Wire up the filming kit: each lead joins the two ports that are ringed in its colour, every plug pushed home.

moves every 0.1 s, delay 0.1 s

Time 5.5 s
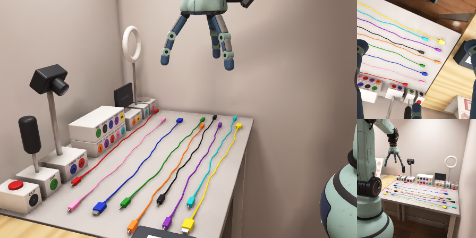C520 R518530418500600500455500410142t500418647i571541647m429541647e601446403

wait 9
R500500500500501500500t500501500i499500500m501500500
R500499503500504500500t500505500i496498500m504498500
R500499507499508501500
R501498510498513501500t500504500i496498500m504498500
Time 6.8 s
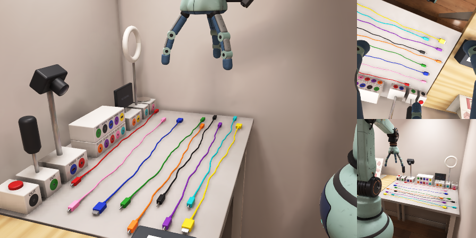C520 R518530419500600499452499412141t500421647i568539647m432539647e601446403

R501497513498517501500t500503500i497498500m503498500
R501497514498518502500t500503500i497498500m503498500
R501498514498518502500t500503500i497498500m503498500
R502497514498519502500t500503500i497498500m503498500
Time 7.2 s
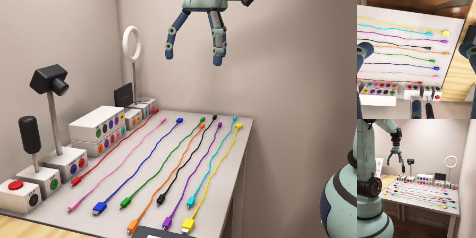C520 R518529424497600496432495427131t500426647i564537647m436537647e601446403

R502497515498519503500t500503500i497498500m503498500
R502497514499519503500t500503500i497498500m503498500
R503497514499518502500t500503500i497498500m503498500
R503497514499518503500t500503500i497498500m503498500
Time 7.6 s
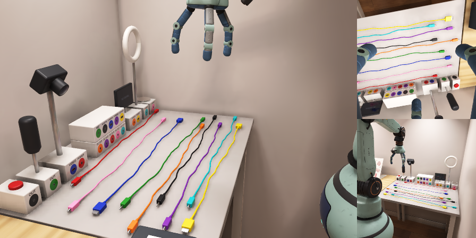C520 R519528430492600495414491449123t500430647i560534647m440534647e602446402

R503497514499519503500t500503500i497498500m503498500
R504497514499519503500t500497500i497498500m503498500
R504497514499518503500i497498500m503498500
R503497514500518503500i497498500m503498500
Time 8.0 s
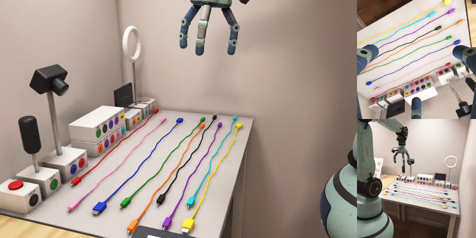C520 R520526437486599496404486475117t500431647i556532647m444532647e604446400

R504497514500518503500i497498500m503498500
R504498514500519503500i497498500m503498500
R504498514500519503500i497498500m503498500
R505497513501518503500i496498500m504498500
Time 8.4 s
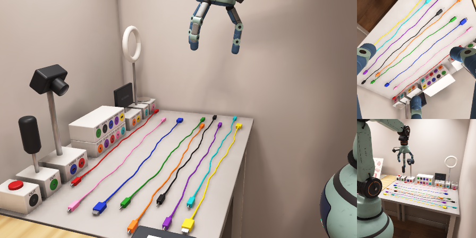C520 R521525443481598500402481503113t500429647i553530647m447530647e605445398

R505497513501518503500
R506497513501518503500i496498500m504498500
R506497514501519503500i496498500m504498500
R505497514502519503500i496498500m504498500
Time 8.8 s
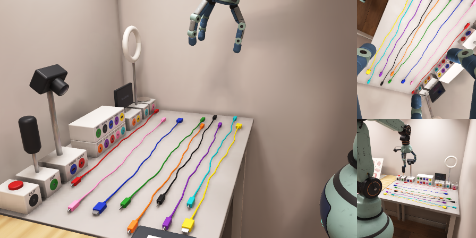C520 R524524449478597507407477529107t500429647i549528647m451528647e607445396

R506497513502518503500i496498500m504498500
R506497513502518503500i496498500m504498500
R506497513502519502500i496498500m504498500
R506497513502518502500i496498500m504498500
